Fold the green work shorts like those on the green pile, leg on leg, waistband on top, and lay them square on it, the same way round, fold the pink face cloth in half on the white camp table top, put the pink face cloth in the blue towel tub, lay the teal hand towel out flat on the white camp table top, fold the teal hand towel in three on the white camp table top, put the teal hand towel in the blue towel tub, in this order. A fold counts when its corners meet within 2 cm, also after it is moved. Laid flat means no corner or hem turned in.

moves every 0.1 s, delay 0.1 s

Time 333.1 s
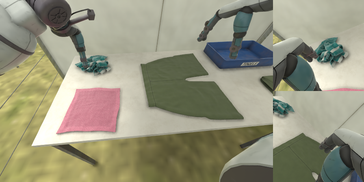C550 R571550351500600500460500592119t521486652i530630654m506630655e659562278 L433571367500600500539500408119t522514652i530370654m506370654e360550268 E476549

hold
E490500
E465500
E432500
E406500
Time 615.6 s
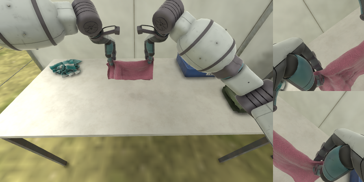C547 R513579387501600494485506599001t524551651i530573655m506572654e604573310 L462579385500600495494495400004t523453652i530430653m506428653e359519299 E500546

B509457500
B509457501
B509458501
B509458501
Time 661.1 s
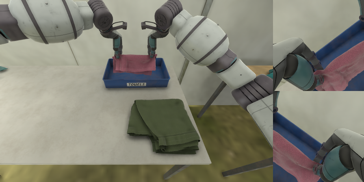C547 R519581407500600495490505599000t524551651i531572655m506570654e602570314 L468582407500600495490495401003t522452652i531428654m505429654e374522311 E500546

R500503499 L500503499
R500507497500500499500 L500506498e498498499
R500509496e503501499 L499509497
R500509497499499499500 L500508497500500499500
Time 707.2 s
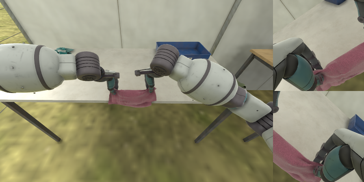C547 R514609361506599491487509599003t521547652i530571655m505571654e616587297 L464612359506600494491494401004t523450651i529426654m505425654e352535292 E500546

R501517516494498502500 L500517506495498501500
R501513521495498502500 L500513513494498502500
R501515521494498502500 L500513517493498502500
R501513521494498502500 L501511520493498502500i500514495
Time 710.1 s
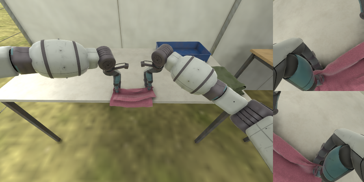C547 R515626383500595468478531593003t521546653i530570655m506570654e606591302 L465626377500595468501468405005t522451651i530427654m506426654e369538308 E500546

R500501505498501500500e498496503 L500501505
R500501504t503523491 L500501504499500500500
R501501504 L500501504
hold
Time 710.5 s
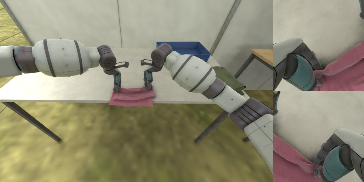C547 R515627385500594466479533592003t521546653i530570655m506570654e605590303 L465627380500594466501466406005t522451651i530427654m506426654e371539309 E500546

L500500501
hold
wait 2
R500500500499500501500 L500500500499500501500
R500500501t502517494i499489496m501495498 Lt501485495i500512496m500507498
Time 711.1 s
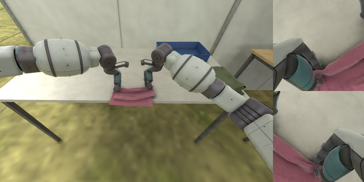C547 R515627385500594466479533592003t521546653i530570655m506570654e605590304 L465627380500594466501466406005t522451651i530427654m506426654e371539310 E500546

Rt501505498i500497498m500500499 L500500501500501500500t501490497i500509497m500505498
R500500501t500498501i500502500m500502501 L500501501t500491497i500508497m500504498
R500500501501500500500t500494501i500506500m500506501 L500500501t500495498i500505498m500503498
R500500501t500496500i500503500m500503500 L500500502501500500500t499502500i500501499m500501499
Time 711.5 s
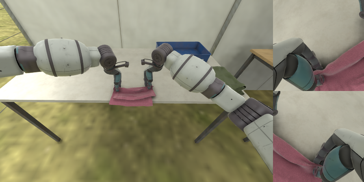C547 R515627386499594466479533592006t521545653i530572654m506572654e605590304 L465627380499594466500466406005t523452652i530427654m506426655e371539310 E500546

R500500502502500500500t500493500i500505500m500506500 L500500503502500500500t499510502i500495501m500496500
R500500503t500499500i500501500m500501500 L500500502502500500500t499508502i500497501m500498500
R500500503502500499500t500497500i500503500m500503500 L500499502502500500500t499511501i500494501m500494500
R499499503 L500499503502500500500t500504500i500499500m500499500
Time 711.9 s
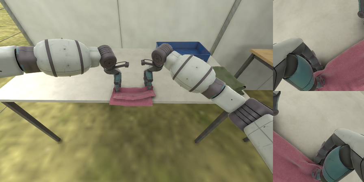C547 R515627387499595468479531593017t521539653i530577654m506577655e605590303 L465627381499595468500468405016t522459653i530423655m506423654e371539310 E500546

R499499503502499500500t500495500i500505500m500505500 L500500503502500500500t500504500i500496500m500496500
R500499503t500499500i500501500m500501500 L500500503502500500500t501500500i500499500m500499500
R500499503502500500500t500496500i500504500m500504500 L500499503t500503500i500496500m500496500
R500498503502501500500t500499500i500501500m500501500 L500498503502500500500t500501500i500499500m500499500
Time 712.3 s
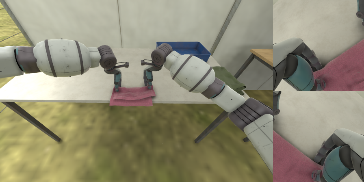C547 R515627388499595470478529593023t521536653i530580654m506580655e605590304 L465627383499595470500470405024t521464653i530420655m506420654e371539310 E500546

R500497503503501500500t500495500i500505500m500505500 L500497503503500500500t500504500i500496500m500496500e500495500
R500495503503501500500t500498500i500501500m500501500 L500495503503500500500t500501500i500499500m500499500
R500490502503501500500t500495500i500504500m500504500 L499489504503501500500t500505500i500496500m500496500
R500486502503502499500t501499500i500501500m500501500 L499486503503501500500t500501500i500499500m500499500
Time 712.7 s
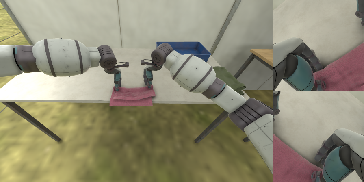C547 R515625390499596474479526594030t521533653i530583654m506583655e605590304 L465626384499596474500474404030t521467653i530417655m506417654e371538310 E500546

R500484502504502499500t501496500i500504500m500504500 L499484502504501499500t500505500i500496500m500496500
R500484500505502500500t500493500i500507500m500507500 L499484500504501499500t500506500i500494500m500494500
R500484495507502500500 L499484496507500500500i500494500m500494500
R500485491508502500500 L499484492509500500500t500504500
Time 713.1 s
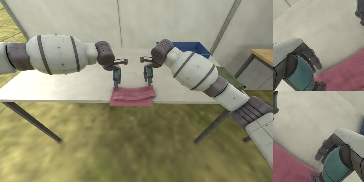C547 R515619391499598480482520596037t521529653i530587654m506587655e606588304 L464619385499598479498479402038t521471653i530413655m506413654e369536308 E500546

R500485485510503499500 L498485487510500500500e487493489
R500484481510503499500e515499491 L497485484510500500500
R499486478510503500500e515499490 L497487482510500500500
R500488478510503500500 L498488481510500500500
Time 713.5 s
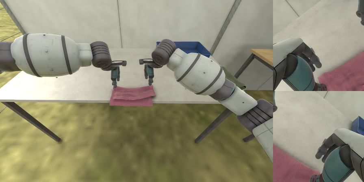C547 R515612385499600493486506599046t521525653i530591654m506592655e611588300 L463612381499600493498493400045t521475653i530409655m506409654e363533303 E500546

R499493477510503500500 L498493481510500500500
R499496478510503500500 L497496481510500500500
R499500479510502500500 L498499481510500500500
R500501479511502499500 L497501481511500500500
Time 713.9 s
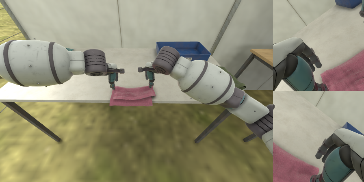C547 R515608376499600509491491599046t521525653i530591654m506592655e617590295 L462609374500600509498509400045t521475653i530409655m506409654e356534297 E500546

R500501478512502500500 L498502481512500500500e490509489
R499502476512501500500 L498502480512500500500e490509489
R499502476512501500500 L498502479512500500500e492511490
R499502476512502500500 L498503480512500500500
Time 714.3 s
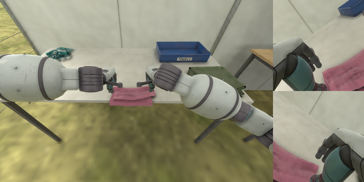C547 R515609366500596529494471596047t521525653i530591654m506592655e622595286 L461609365500596528498528404045t521475653i530409655m506409654e351540291 E500546

R499504477512502500500e507511483 L498503480512500500500
R499503478512502500500e507510483 L498504480512500500500
R499503478512502501500e505511483 L498503481512500500500
R499504479512501501500 L498504482512500501500
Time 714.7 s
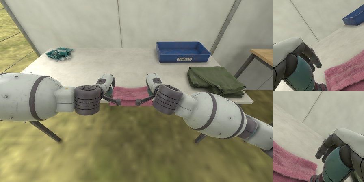C547 R514609359500590544496456590047t521525653i530591654m506592655e625599280 L461609358501590543499543410045t521475653i530409655m506409654e349545288 E500546

R499504481512501500500 L498504483512500501500
R500504483512502500500 L498505485512500500500
R500505484512502500500 L498506486512500500500
R499507485512501500500 L498507486512500500500e502516498
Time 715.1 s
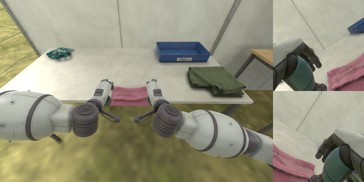C547 R514610351500580559499441580047t521525653i530591654m506592655e626605273 L460610351501581559498559419045t521475653i530409655m506409654e347552285 E500546

R499510486512500500500e503510484 L499510486512500500500
R500513487512500500500e504509483 L499513487513500500500
R500515487512500500500e502510481 L499516487513500501500
R500517487512501500500e501512481 L499517487512499501500
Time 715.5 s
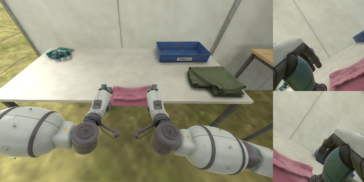C547 R514612345500569573500427569047t521525653i530591654m506592655e627609265 L459612346501569573499573431046t521475653i530409655m506409654e348559283 E500546

R500518489513501500500 L499518489512499500500
R500519490513500500500 L499519490512500500500e505529493
R500519491512500500500 L499519491512500500500e503533487
R500518493512500500500 L499518493512500500500e503533485
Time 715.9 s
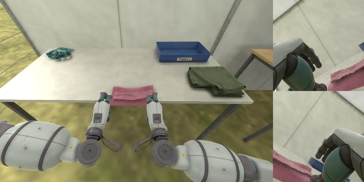C547 R514619340501554584500416554047t521525653i530591654m506592655e627614257 L459619341501554584499584446046t521475653i530409655m506409654e350570282 E500546

R500517495512500500500 L499518495512500500500e504531487
R500516497512500500500 L499516497512500500500e506525492
R500514500511500500500 L500515499511500500500e506523492
R499513501510500500500 L500513501510500500500e506522491
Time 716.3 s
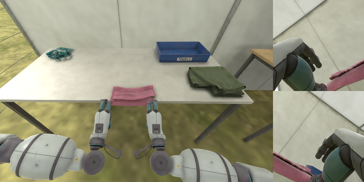C547 R514625338501538593500407538047t521525653i530591654m506592655e626617253 L458625339501539592500592461046t521475653i530409655m506409654e352583277 E500546

R499514502509500499500 L500514502510500500500e507519494
R500514503509500499500 L500513504510500500500e509515500
R501513506509500500500 L500512506510500500500e508516497
R500513507509500500500 L501513507509500500500e507519493
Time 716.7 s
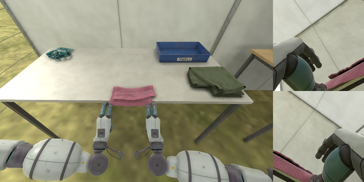C547 R514630339501524597499403524047t521525653i530591654m506592655e624620253 L458630340501524597500597476046t521475653i530409655m506409654e355591275 E500546

R500512509509500500500 L500512508509500500500e509518495
R500512509509500500500 L500511508509500500500e509516496
R500508506 L500507506e505510497
hold
